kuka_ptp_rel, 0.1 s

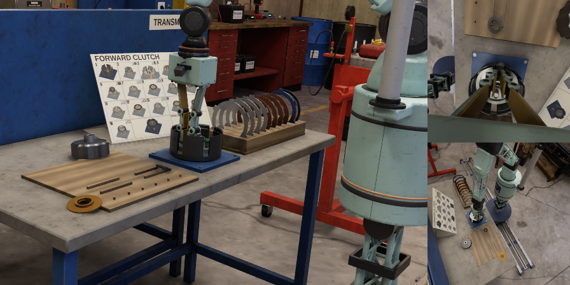R joints -30 45 129 0 6 -60, 530 293 68, 0 0 -100, 100 0 0, 10. Torso joints 241. Camera -522 1673 535, 55 -79 -27, -81 -59 8

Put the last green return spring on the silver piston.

PTP_REL {A1 -0.01, A2 0.02, A3 0.01, A4 -0.21, A5 -0.01, A6 0.48}
GRIP(20.2)
